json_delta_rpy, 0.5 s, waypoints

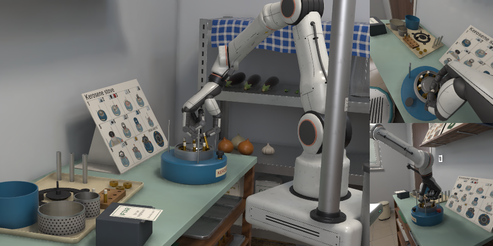R 534 -34 125, -29 0 -96, 64 74 -20, 0, tips 25 53 154, 26 78 156, 10 64 89, -14 61 80, -31 60 73. Base. Camera -789 1433 607, 68 -70 -21, -72 -70 2

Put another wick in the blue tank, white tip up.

{"arm": {"position": {"x": -4.4, "y": -1.6, "z": -3.8}, "rotation": {"roll": 1.9, "pitch": -11.6, "yaw": -1.0}, "thumb": {"thumb_x": 0.9, "thumb_y": 6.0, "thumb_z": -2.5}, "index": {"index_x": 0.5, "index_y": -4.9, "index_z": -2.3}, "middle": {"middle_x": 0.0, "middle_y": 0.1, "middle_z": 0.0}, "ring": {"ring_x": -0.2, "ring_y": 0.4, "ring_z": -0.3}, "little": {"little_x": 0.8, "little_y": -0.5, "little_z": 0.4}}, "base": {"forward": 0.1, "left": -0.1, "turn_left": 0.0}}
